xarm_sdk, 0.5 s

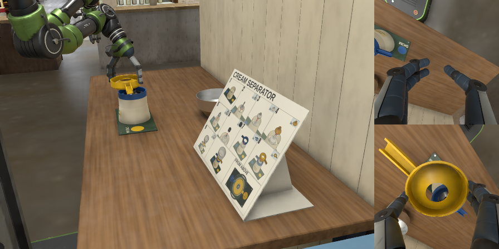R 407 97 200, 0 0 -100, -73 68 -1, 109, tips 0 -63 146, 12 64 147, -12 63 146. L 326 481 302, 0 0 -100, -30 95 0, 28, tips 0 23 145, 12 -22 147, -12 -22 147. Base. Camera 245 -1206 545, 27 88 -39, 95 -31 -4
right.set_servo_cartesian([407.5, 97.1, 200.4, -179.7, -0.1, -132.9])
right.set_gripper_position(735)
right.move_thumb(0.0, -62.9, 145.9)
right.move_index(11.5, 63.6, 147.1)
right.move_middle(-11.5, 62.8, 146.4)
left.set_servo_cartesian([326.4, 480.6, 302.0, 179.8, 0.0, -162.7])
left.set_gripper_position(187)
left.move_thumb(0.0, 23.1, 145.2)
left.move_index(11.5, -21.8, 146.6)
left.move_middle(-11.5, -21.6, 146.5)
base.move(0.0, 0.0, 0.0)

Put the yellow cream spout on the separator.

right.set_servo_cartesian([431.4, 174.6, 200.9, -180.0, 0.3, -135.5])
right.set_gripper_position(636)
right.move_thumb(0.0, -47.7, 147.7)
right.move_index(11.5, 49.9, 149.1)
right.move_middle(-11.5, 47.0, 148.4)
left.set_servo_cartesian([326.4, 480.8, 301.9, 179.8, 0.0, -162.7])
left.set_gripper_position(184)
left.move_thumb(0.0, 22.6, 145.7)
left.move_index(11.5, -22.0, 146.7)
base.move(-0.1, -0.1, 0.0)
